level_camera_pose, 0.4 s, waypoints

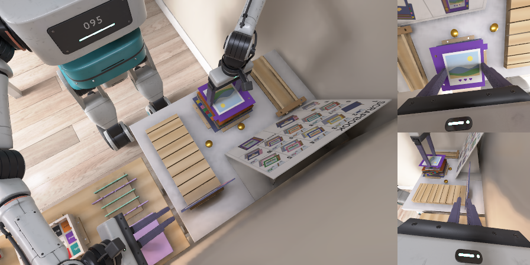R -57 690 6, 62 65 45, 50 12 -86, 17. L 121 771 411, 0 100 0, -86 0 -52, 107. Base. Camera 859, 4 94 33, 100 -4 0
R486673252562565545550512414017 L530693353500600500414500448107 B500500500

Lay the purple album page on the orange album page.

R488689251562566544550510414017 L530695353500600500414500448094
